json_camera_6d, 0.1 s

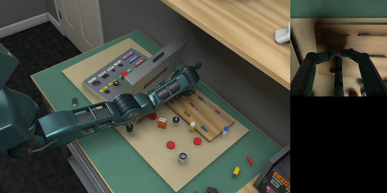R 169 -17 1344, 9 50 86, 19 84 -51, 12, tips 0 -15 152, 12 7 153, -12 7 153. Base. Camera 1900, 1 -67 -75
{"arm": {"position": [0.169, -0.017, 1.344], "rotation": [0.978, -0.210, 0.017, 0.188, 0.838, -0.512], "gripper": 0.012, "thumb": [0.000, -0.015, 0.152], "index": [0.012, 0.007, 0.153], "middle": [-0.012, 0.007, 0.153]}, "base": [0.000, 0.000, 0.000]}

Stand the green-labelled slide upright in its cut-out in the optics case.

{"arm": {"position": [0.169, -0.012, 1.350], "rotation": [0.978, -0.209, 0.016, 0.188, 0.838, -0.512], "gripper": 0.012, "thumb": [0.000, -0.015, 0.153], "index": [0.013, 0.007, 0.153], "middle": [-0.013, 0.007, 0.153]}, "base": [0.000, 0.000, 0.000]}
